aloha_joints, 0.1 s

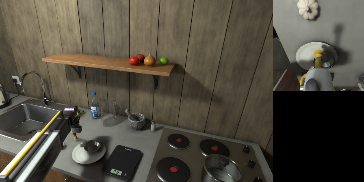R joints -65 88 96 12 0 -88 96, 299 532 74, 0 0 -100, 52 86 0, 40. Torso joints 704. Camera 265 -372 761, 41 82 -40, 90 -44 2
[-1.134, 1.536, 0.096, 0.012, -0.005, -1.536, 1.677, 1.00, 0.704]

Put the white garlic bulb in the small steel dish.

[-1.221, 1.542, 0.098, 0.016, -0.001, -1.542, 1.763, 1.00, 0.704]
